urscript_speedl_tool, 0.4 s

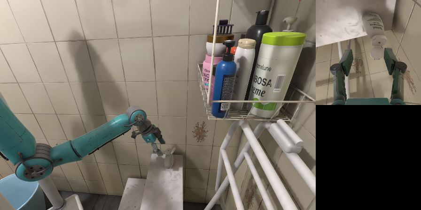R -19 593 618, 42 90 7, 21 -17 96, 60. Camera 1259, -3 49 87, 100 6 0

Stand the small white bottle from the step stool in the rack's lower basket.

speedl(in_tool([0.001, 0.025, 0.000, 0.18, -0.11, -1.99]), a=5)
rq_move(96)
